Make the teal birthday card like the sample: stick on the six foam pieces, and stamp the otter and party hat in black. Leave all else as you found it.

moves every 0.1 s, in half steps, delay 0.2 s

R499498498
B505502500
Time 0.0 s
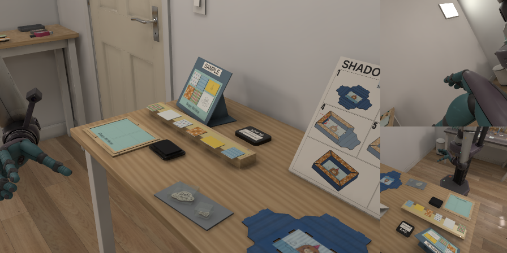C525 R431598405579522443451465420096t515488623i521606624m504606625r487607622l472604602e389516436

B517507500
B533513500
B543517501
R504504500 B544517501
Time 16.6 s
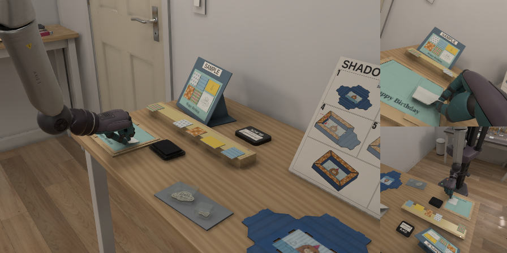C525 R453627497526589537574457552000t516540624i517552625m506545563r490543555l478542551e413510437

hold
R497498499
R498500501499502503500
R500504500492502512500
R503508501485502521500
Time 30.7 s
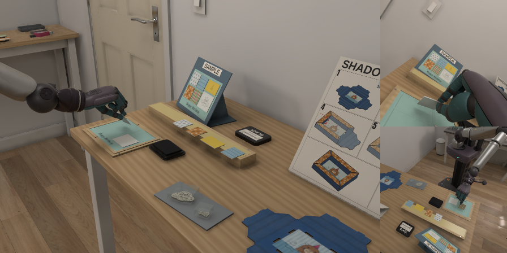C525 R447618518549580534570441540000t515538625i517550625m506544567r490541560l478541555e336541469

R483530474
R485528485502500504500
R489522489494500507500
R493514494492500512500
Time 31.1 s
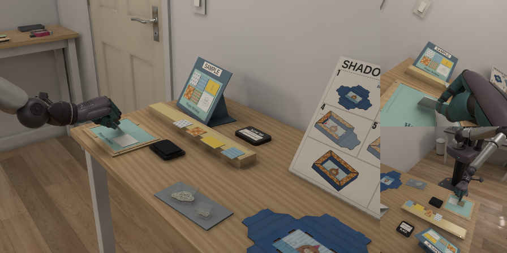C525 R444623512547578541572439533000t515538625i517550625m506544567r490541560l478541555e335542469

R496510495490500513500
R498506496493500509500
R499502498496500506500
R499500498
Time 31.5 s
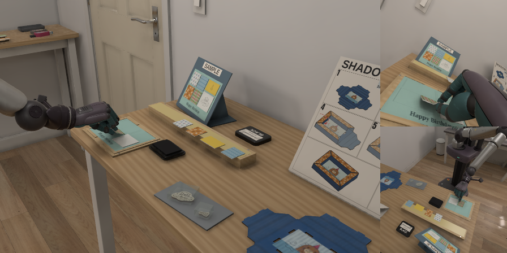C525 R442626511543582538575444535000t515538625i517550625m506544567r490541560l478541555e337540469

hold
hold
R503498497500496500500
R505498496499490503500
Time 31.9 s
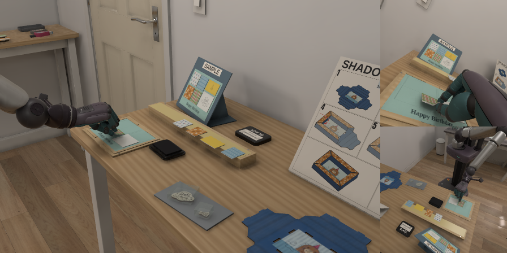C525 R442627511541584536577447536000t515538625i517550625m506544567r490541560l478541555e338538469

R506502498492490512500
R504506500484494524500
R505506502479498532500
R505506502476500536500
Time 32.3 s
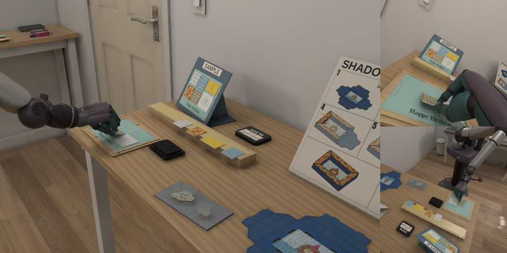C525 R442627511538585537576448539000t515538625i517550625m506544567r490541560l478541555e342535469

R507502501474500537500t502507498m500500501
R505502502472500537500t502505498i501497499
R506504504472498537500
R508506503473498539500t502505499i501495499
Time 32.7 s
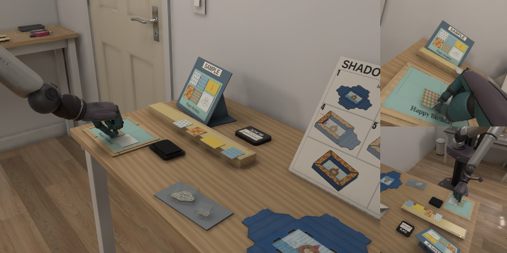C525 R443628511521594526584469545000t515539625i517551625m506544567r490541560l478541555e356522465

R508506503475500538500t502506498i500495498m500500499
R508508503476500536500t502507498i500494498r500501499l501500499
R504508500482500525500t502509497i501493497m500501498r500501498
Rt503510497i501493498m500501498l500500498
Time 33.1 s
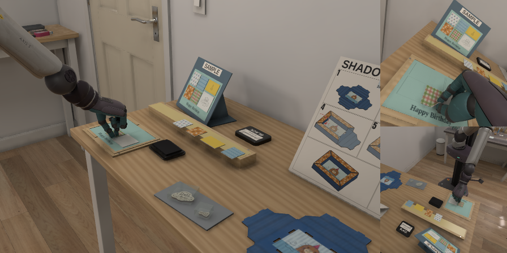C525 R443629511500599511588494548000t515539624i517551626m506544568r490541560l478541555e374512457

Rt503511497m500500497r500501497
R496508495m500500497l500501498
R496508495499500503500t503510497
hold
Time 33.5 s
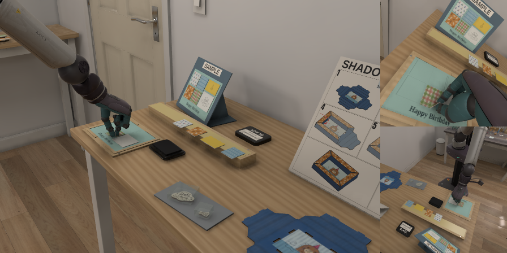C525 R444629511490599503587507548000t515538624i517550625m506544565r490542558l478541553e383510454

hold
hold
R496510495t501505499i500497499
Rt500499500i500499500
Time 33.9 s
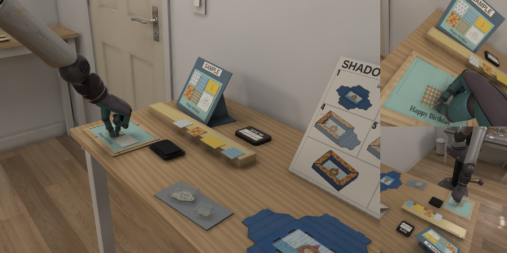C525 R444629511489599503587508548000t515538625i517550625m506544563r490543557l478542552e384509453

R496512495t500498500i500502500
Rt500496500i499505501
Rt500491499i498515500m500499503r500499502l500499501
R496510495t500489499i497523500m500500506r500498504l500498504
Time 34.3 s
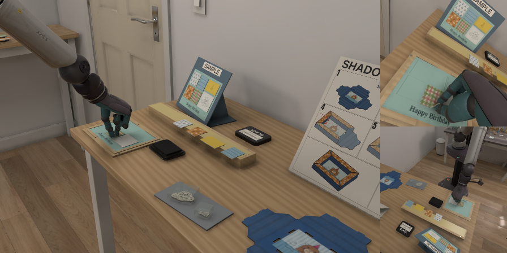C525 R444629511489599503587508548000t515536625i517550625m506544563r490543557l478542552e384510453

R496508495t501489499i497526499m500500506r500499503l500499503
R493504494497500499500t501490500i497525500m500500504r500497504l501498504
R486498493488500496500t501490500i497522502m500500502r500498503l501498503
R474496489476500495500t500504500i499506503m500500504r500500505l501499504
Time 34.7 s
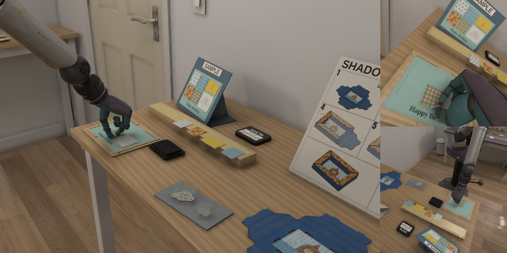C525 R444630511489599503587508548005t515530623i517556621m506544569r490541560l478540554e384510454

R466498486467500492500t501519496i501488500m500500501r499502501l500501501
R465500484463500494500t502529492i504475495m500500497r500501498l500501498
R471504488472500494500t502522493i504476494m500500497r500500497l501500497
R482500499t501512496i502487496m500500497r500500497l501501498
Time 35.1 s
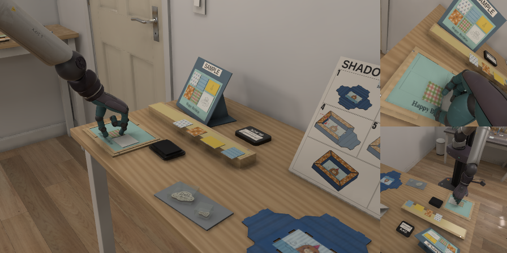C525 R441628510492599493587510548011t515531623i515570624m506544572r490540564l479539558e377511456

R486498512t500506498i500492497m500500497r500500497l501501498
R481498523t499484505i498510504m500500502r500500502l500500502
R476498531i498510504l500500502
R474498537t499486504
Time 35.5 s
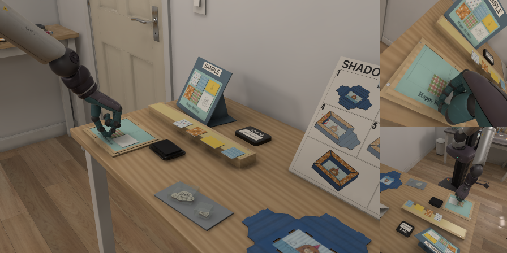C525 R438629509494598481588514546000t516544620i517555622m506544568r490540560l479540555e371513459

R491500536i498507502m500500502r500500502l500500502
R510502530i499508502m500500502r500500502
R521502515i499509502m500500502l500500502
R529504486i499508502m500500502r500500502l500500501
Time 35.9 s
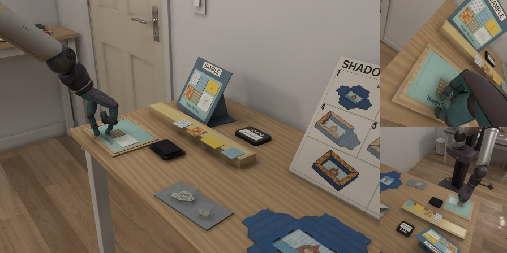C525 R435628513494598480588514546007t515530624i516559624m506544570r490540563l479540557e368515461

R529502466i499510502m500500502
R532502461i498511502l500499501
R533504474i498510501
R531506496
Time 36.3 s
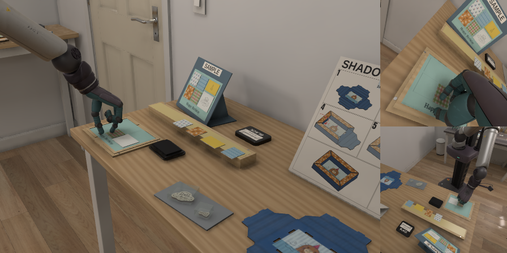C525 R437628515495598481588514546008t515529625i516560625m506543573r490540565l479540559e371515461

R517506515
R497504529
R481502538i498510502
R472502537
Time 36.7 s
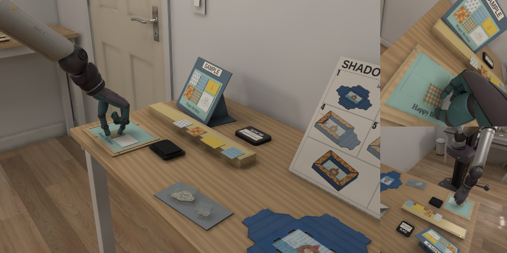C525 R443628512494598481588514546010t515529625i515562624m506544574r490540566l478539560e375516460

R476494527
R485488515i499503501
R494486502
R497488499i500496500
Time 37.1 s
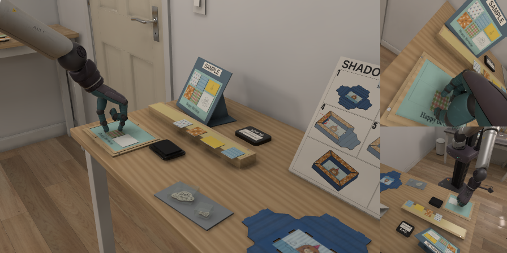C525 R440628518495598481588514546014t515529625i514570626m506544574r490540566l479539560e373518462

Ri501494499
Ri501494499
hold
hold
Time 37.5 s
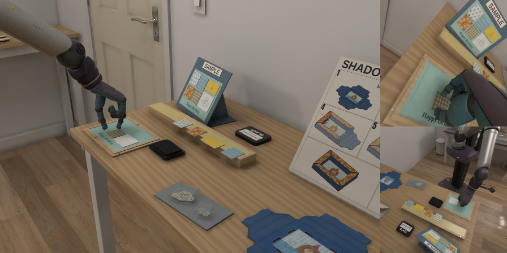C525 R439626519494598481588514546013t515529625i514568626m507544574r490540566l479539560e372517462

R508482493508498493500
R520470485515496483500
R537462474522494474500
R551468466528494467500
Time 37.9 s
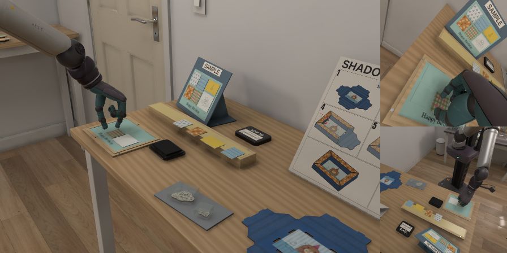C525 R440625519496598483588512547011t515529625i515565626m507544574r490540566l479539560e372516461

R563476459529492465500
R569484457530492462500
R572488453530492462500
R574490453532492461500
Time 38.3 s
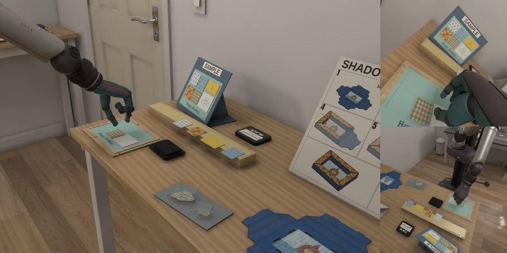C525 R449620514514599497586489550011t515529625i515565626m507544574r490540566l479539560e365515460

R574490453532492461500
R574490455532492461500e473604556
R574490455532492461500e489614557
R576492454532492461500e507622555
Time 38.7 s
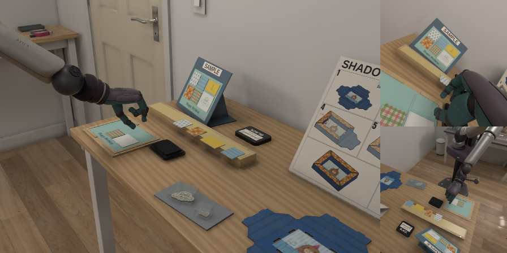C525 R462619508534593515579463550011t515529625i515565626m507544574r490540566l479539560e359524466

R584496453530492462500e536626550
R598502454530492462500e566632544
R610514457527492465500e592630534
R614522467525492470500e608622521
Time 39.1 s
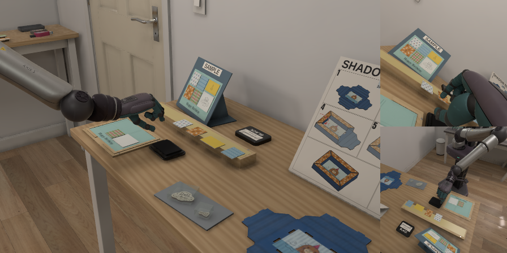C525 R476617502551580532566440544011t515529625i515565626m507544574r490540566l479539560e359542475

R602534486518494480500e599602509
R582540505
R561536518506500493500
R543526521
